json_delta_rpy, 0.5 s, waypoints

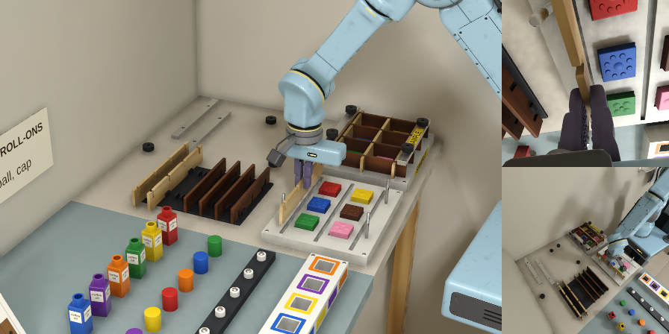R 501 131 71, 0 2 -100, -99 -13 0, 5. Camera -123 1366 855, 45 -75 -48, -86 -52 1

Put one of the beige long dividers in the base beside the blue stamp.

{"arm": {"position": {"x": -0.2, "y": -0.5, "z": -9.0}, "rotation": {"roll": -0.7, "pitch": -0.2, "yaw": 0.0}, "grip": 0.00}}
